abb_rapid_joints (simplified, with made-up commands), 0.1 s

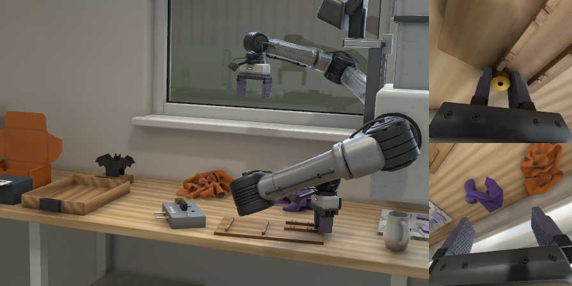R joints 124 52 -105 89 -70 102 -32, 528 -347 389, 1 0 -100, 93 -36 1, 94. L joints 65 -1 -99 121 -116 96 152, 228 -91 25, 0 0 -100, 50 -87 -1, 29. Torso joints 426. Base. Camera -8 1671 577, 31 -93 -17, -95 -32 3
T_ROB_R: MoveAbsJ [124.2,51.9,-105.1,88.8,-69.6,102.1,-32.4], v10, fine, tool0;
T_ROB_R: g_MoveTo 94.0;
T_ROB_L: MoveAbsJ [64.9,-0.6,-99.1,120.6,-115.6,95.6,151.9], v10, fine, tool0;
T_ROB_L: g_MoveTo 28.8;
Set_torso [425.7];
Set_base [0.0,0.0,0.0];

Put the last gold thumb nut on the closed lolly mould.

T_ROB_L: MoveAbsJ [65.2,-0.7,-98.6,120.8,-115.1,96.0,152.0], v20, fine, tool0;
T_ROB_L: g_MoveTo 0.0;
Set_base [0.1,0.0,0.0];
